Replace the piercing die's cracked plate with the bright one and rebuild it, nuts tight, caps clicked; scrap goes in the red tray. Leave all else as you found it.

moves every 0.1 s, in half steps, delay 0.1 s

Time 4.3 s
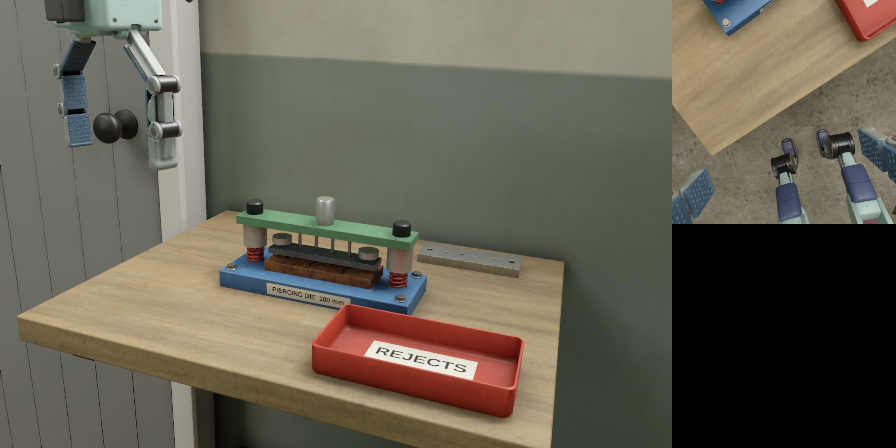C518 R446536397499600500577501436138e403427331

hold
B504500500
B514500500
B527500500
B539500500
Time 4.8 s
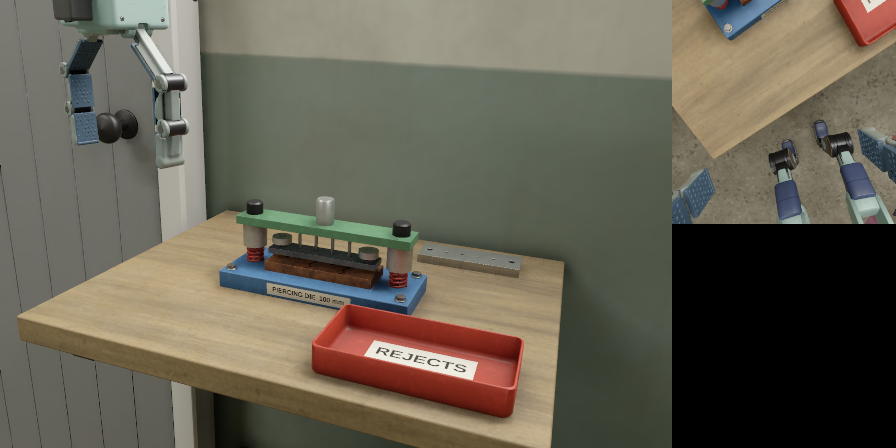C518 R449536401499600501577501436138e407427335

B550500500
B557500500
B561500500
B561500500
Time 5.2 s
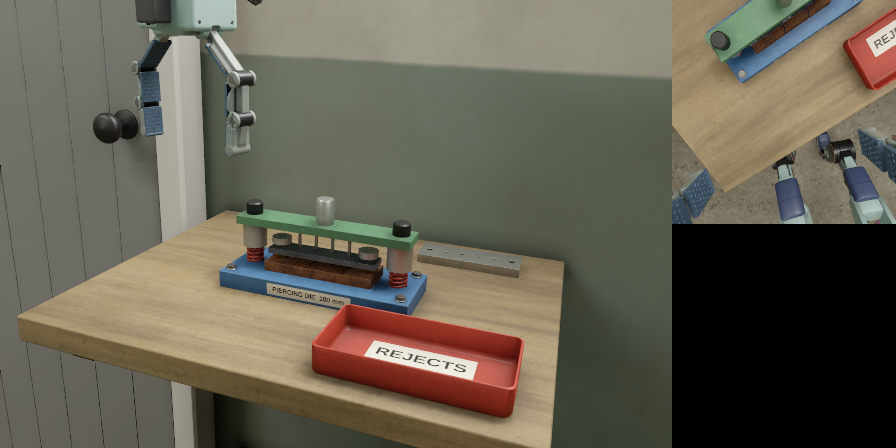C518 R465536420499600500577501436138e422427354

B558500500
B552500500
B544500500
B534500500
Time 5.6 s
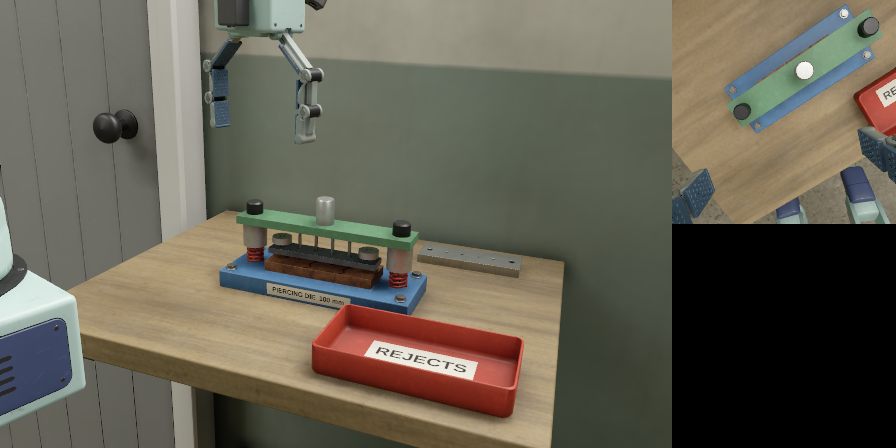C518 R480536439499600500577501436138e437427372

B521500500
B508500500
hold
hold
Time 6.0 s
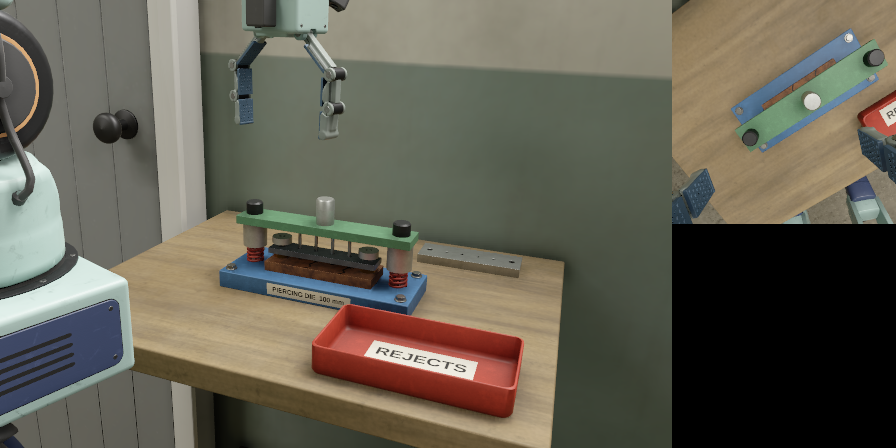C518 R483536443499600500577501436138e441427377

hold
hold
hold
R498500501500510500460
R497502503499522498460
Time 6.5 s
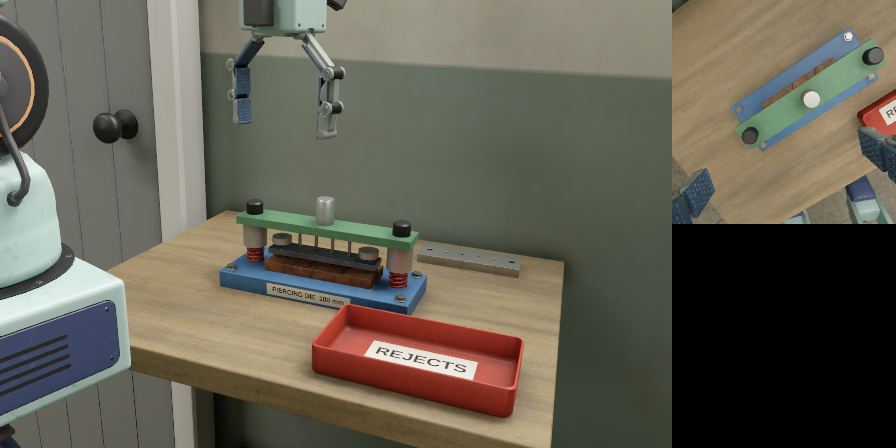C518 R483536442499600500577501436138e441427376

R495504504499530498460
R493506504500534500460
R493506504500534500460
R491506505500534500460
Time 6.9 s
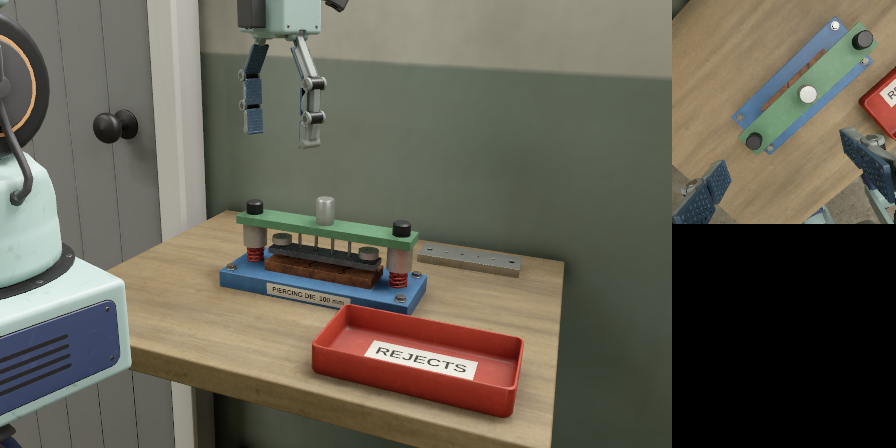C518 R482537443500600500559500420098e440427377

R491506505500534500460
R491506505502534499464
R492506507502534499500
R492506507500534500500
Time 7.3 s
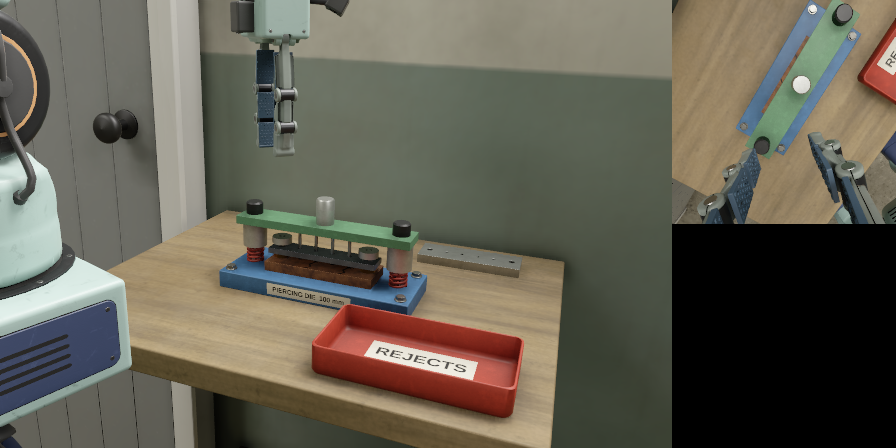C518 R480538444500600500536500407041e440427378

R492506507500534500500
R491506505500534500500
R491506505500534500500
R491508505500534500500
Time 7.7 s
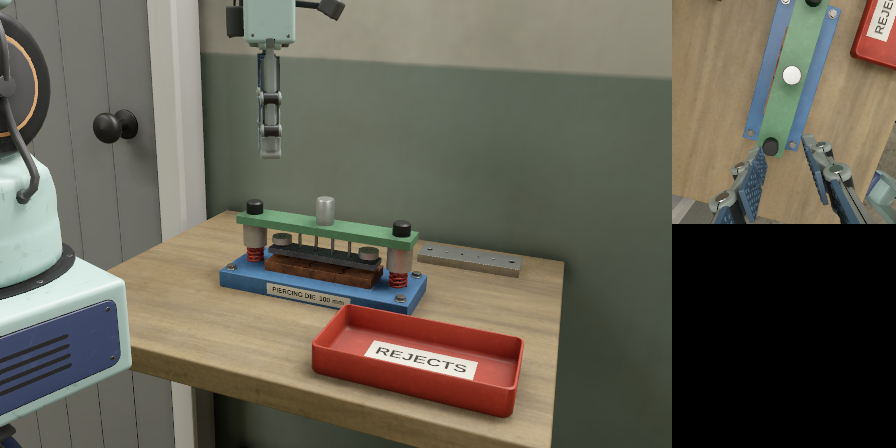C518 R478540446500600500511500401040e440427379

R491508505500534500500
R493506504502534499500
R493506506502532499500
R493506504501532502500
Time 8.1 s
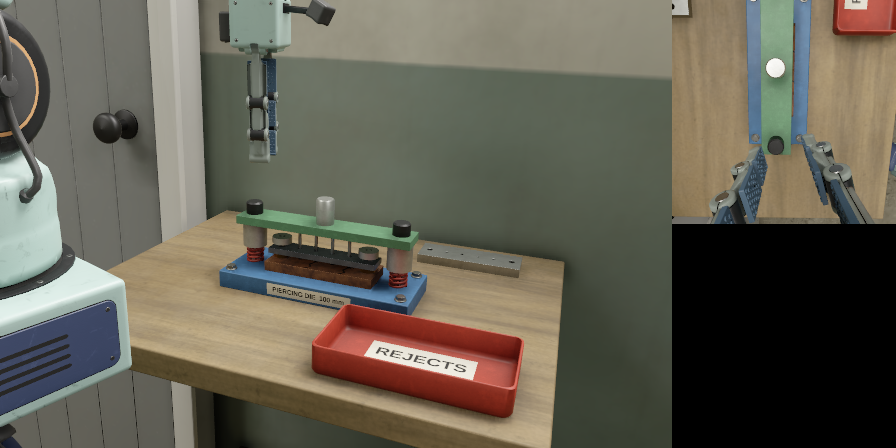C518 R476541447501600500484500401040e439427380

R497506503501532502500
R498504501500526500500
R498502501500514500500
hold
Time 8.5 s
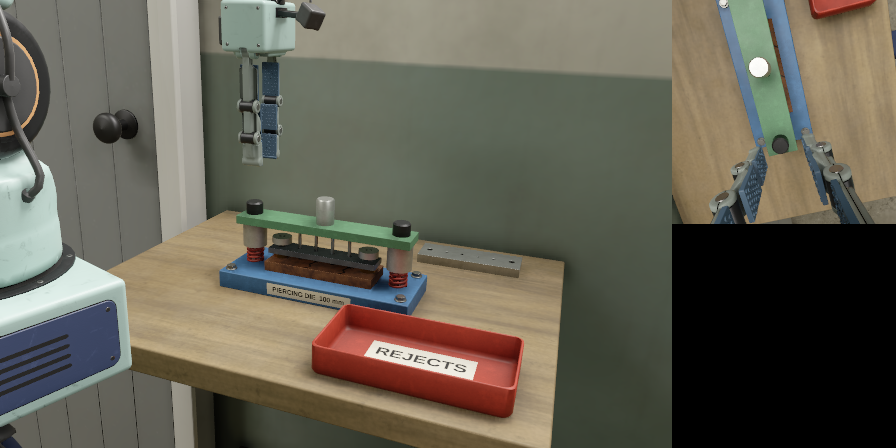C518 R476542447500600500464500407040e439428381

R500500500
hold
hold
hold
R489510514
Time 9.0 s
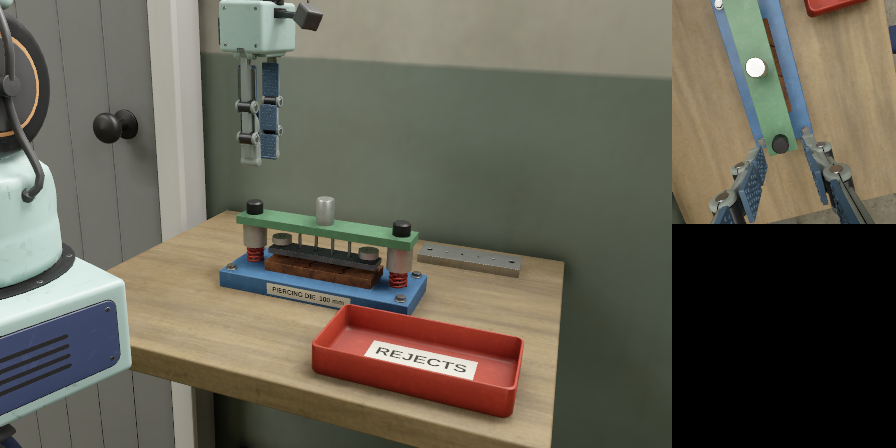C518 R476542447500600500463500407040e439428381

R481522527
R485540521
R496554507
R499556498
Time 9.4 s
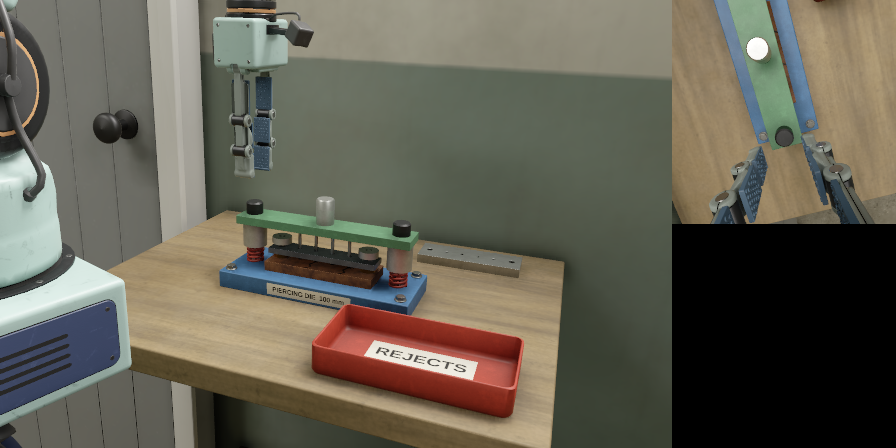C518 R473551451500600500463500407040e440430387

R499548498
R500538500
R500528500
R500518500
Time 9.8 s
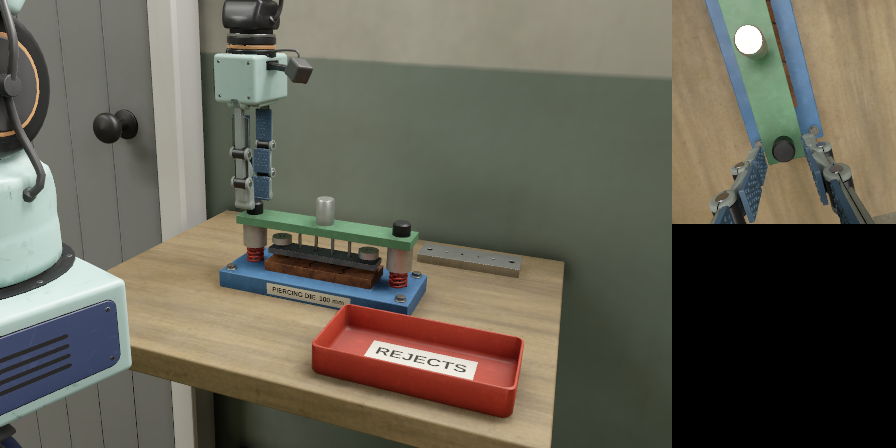C518 R473560451500600500463500407040e442432392

R500510500
hold
hold
R500498500500498500460
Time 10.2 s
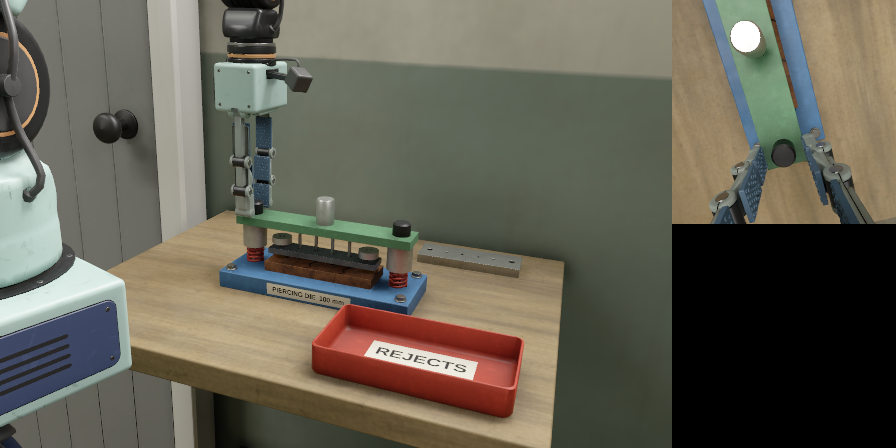C518 R473561451500600500463500407040e442432393

hold
hold
hold
hold
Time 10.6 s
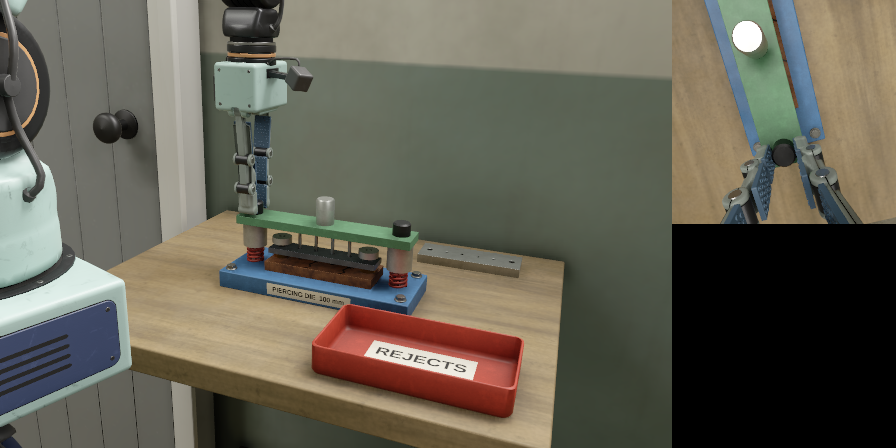C518 R473561451500600500464500407024e442432393

hold
hold
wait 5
R499490498
R499476498
